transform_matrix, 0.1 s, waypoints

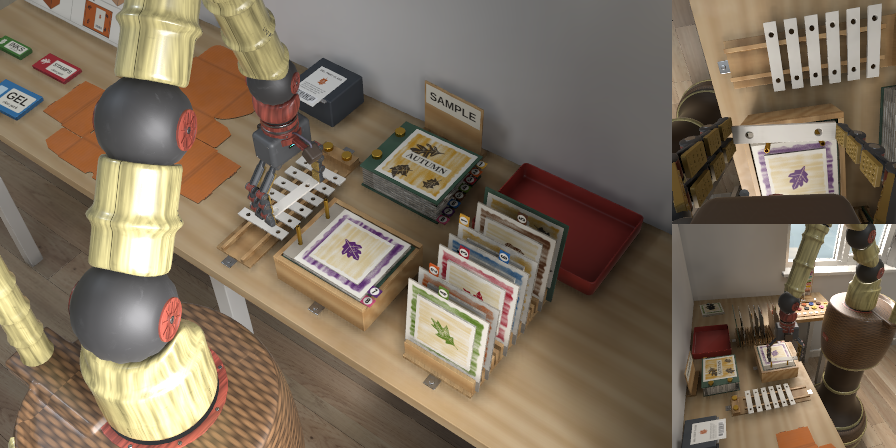R 502 178 928, 0 0 -100, 99 -12 0, 119. Base. Camera -253 -620 2075, 49 45 -75, 61 -79 -8
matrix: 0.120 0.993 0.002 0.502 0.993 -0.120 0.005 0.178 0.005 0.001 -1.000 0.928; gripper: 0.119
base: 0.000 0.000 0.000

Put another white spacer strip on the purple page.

matrix: 0.026 1.000 0.003 0.509 1.000 -0.026 0.004 0.163 0.004 0.003 -1.000 0.921; gripper: 0.110
